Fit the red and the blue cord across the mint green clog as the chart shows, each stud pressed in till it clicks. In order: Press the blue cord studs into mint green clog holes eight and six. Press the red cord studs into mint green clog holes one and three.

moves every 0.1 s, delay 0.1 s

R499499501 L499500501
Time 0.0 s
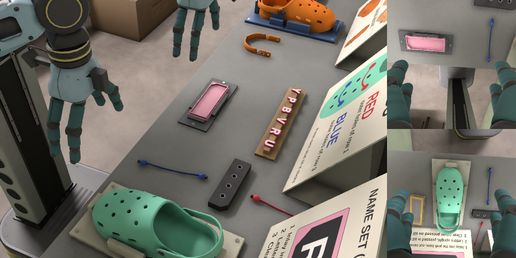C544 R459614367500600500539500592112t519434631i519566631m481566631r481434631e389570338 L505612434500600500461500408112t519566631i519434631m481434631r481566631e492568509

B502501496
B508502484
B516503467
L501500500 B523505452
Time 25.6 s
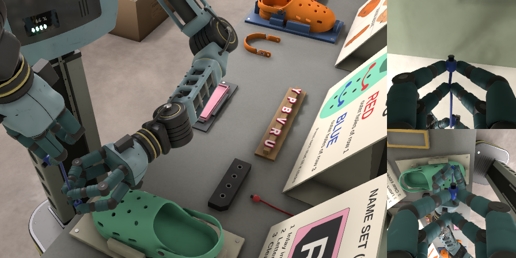C544 R455601343513597521415500552006t519492629i519514631m481504630r481495630e373561338 L455632344431505428572500431007t519511629i519488630m481492631r481505632e515628457

Lt500480489m500533476
hold
Lr500467475
R500502502 L500500502500500499500
R500508501502500499500 L501502503501500498500
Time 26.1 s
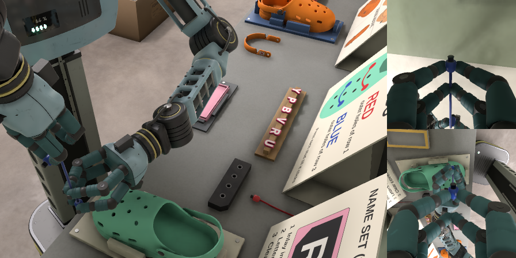C544 R455601343513597521415500552006t519492629i519514631m481504630r481495630e373561338 L455632344431505428572500431006t519510629i519488630m481493631r481503631e515628458

R501517500504499498500 L501506505503500495500
R502529498507498496500 L502511507506500491500
R502539497510497494500 L503516509509500486500
R502547495514496492500 L504519511513499481500
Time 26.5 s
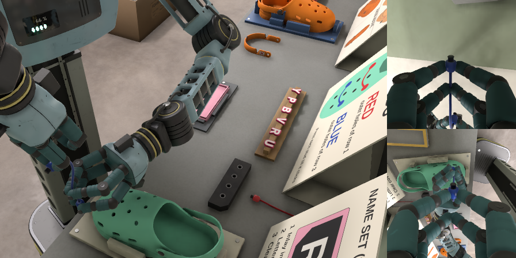C544 R456605343515596524414500552006t519492629i519514631m481504630r481495630e372564337 L455633345431510428572499431006t519510629i519488630m481493631r481503631e517626457

R502551495516496491500 L505520512515499478500
R501551494517496490500 L507521513516499476500
R501547494516496491500 L511522514514499478500
R501536496512497493500 L513524512511499483500
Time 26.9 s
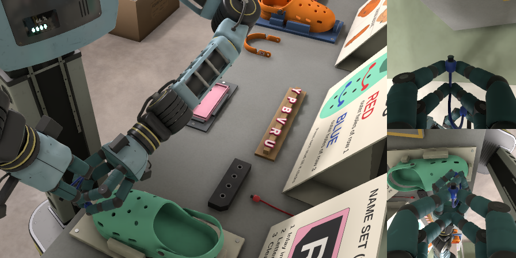C544 R457620341521589540412499548006t519492629i519514631m481504630r481495630e370572336 L456640348436533430572493431006t519510629i519488630m481493631r481503631e527606452

R501524498508498495500 L513524511508499488500
R501514500 L510522509
R501507501 L507516507
hold
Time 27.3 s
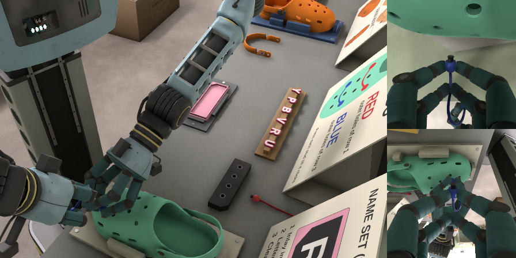C544 R457630340525583550411500545006t519492629i519514631m481504630r481495630e370578335 L460648351443549434571489431006t519510629i519488630m481493631r481503631e529591447

hold
hold
Rt500519490i500463476r500530478
hold
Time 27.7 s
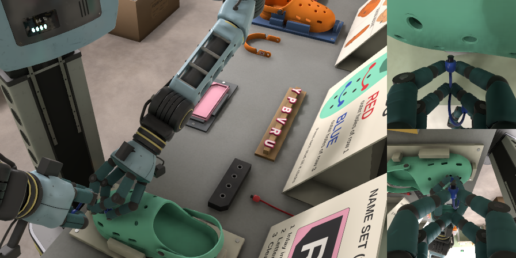C544 R457631340526582551411500545006t519492629i519514631m481504630r481495630e370578335 L461650352444550434571489431006t519510629i519488630m481493631r481503631e529592448

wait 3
L499501502
L499502502
L500504502
L500504503
L501504503
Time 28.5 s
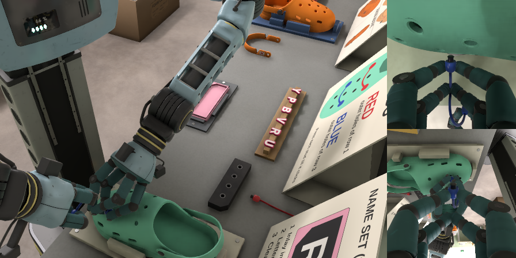C544 R457631340526582551411500545006t519492629i519514631m481504630r481495630e370578335 L461651352444550434571489431006t519510629i519488630m481493631r481503631e529593448

L501504503
L501503503
hold
hold
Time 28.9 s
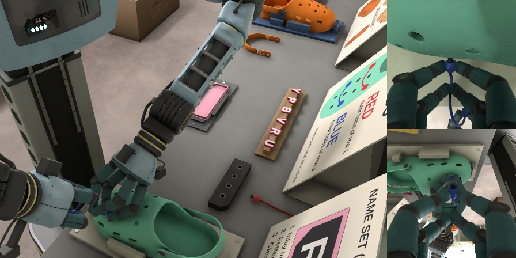C544 R457631340526582551411500545006t519492629i519514631m481504630r481495630e370578335 L462652352444550434571489431006t518510629i519488630m481493631r481503631e529595449

hold
L499499502
L499498501
hold
